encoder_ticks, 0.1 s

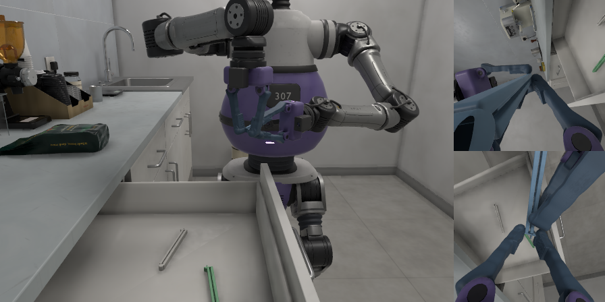R joints 90 20 -83 62 -93 96 -103, 616 -153 267, 0 0 -100, 57 82 0, 16. L joints 49 13 -67 88 -12 -15 -30, 589 -125 261, 64 -77 0, 0 0 -100, 9. Torso joints 238. Camera 1266 -204 431, -95 1 -31, 2 100 0
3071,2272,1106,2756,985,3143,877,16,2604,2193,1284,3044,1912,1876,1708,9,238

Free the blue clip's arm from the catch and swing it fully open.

3070,2275,1107,2758,984,3144,978,0,2603,2192,1284,3045,1912,1874,1708,0,238
